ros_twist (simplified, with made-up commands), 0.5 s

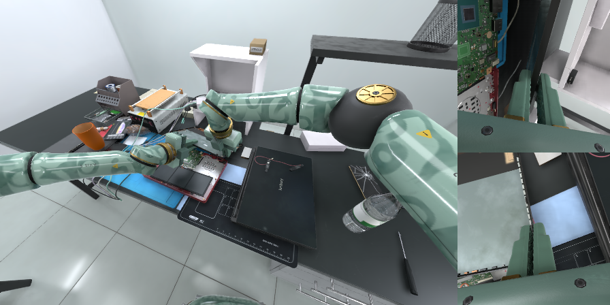R 589 46 91, 17 -9 -98, -45 -89 1, 3. L 628 179 88, 80 -40 -44, 39 -19 90, 9. Camera 211 7 503, 68 6 -73, 8 -100 0

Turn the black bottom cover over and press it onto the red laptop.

right_twist: {linear: {x: 0.000, y: 0.000, z: -0.002}, angular: {x: -0.01, y: 0.00, z: 0.00}}
right_gripper: {position: 0.015}
left_twist: {linear: {x: 0.001, y: 0.000, z: 0.002}, angular: {x: 0.00, y: -0.01, z: 0.00}}
left_gripper: {position: 0.000}
